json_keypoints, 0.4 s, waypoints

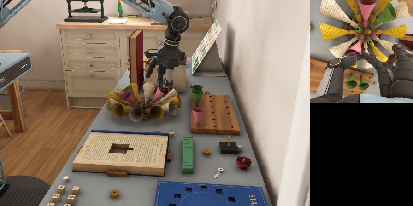R 805 9 946, -20 15 -97, -34 91 21, 0, tips 0 -13 175, 30 95 176, 0 8 178, -30 99 175. Base. Camera 831 -1224 1379, -4 92 -38, 100 4 0
{"arm": {"points": [828.3, -8.7, 1062.0, 808.2, 0.2, 943.6, 801.4, 18.5, 947.8], "thumb": [0.0, -12.6, 175.2], "index": [30.3, 94.8, 176.0], "middle": [0.0, 7.5, 177.7], "ring": [-30.3, 99.4, 174.9]}, "base": [0.0, 0.0, 0.000]}

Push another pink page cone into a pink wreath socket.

{"arm": {"points": [821.9, -6.1, 1052.8, 801.8, 2.9, 934.4, 795.0, 21.2, 938.7], "thumb": [0.0, -6.7, 172.5], "middle": [0.0, -4.1, 172.8], "ring": [-30.3, 99.3, 175.0]}}
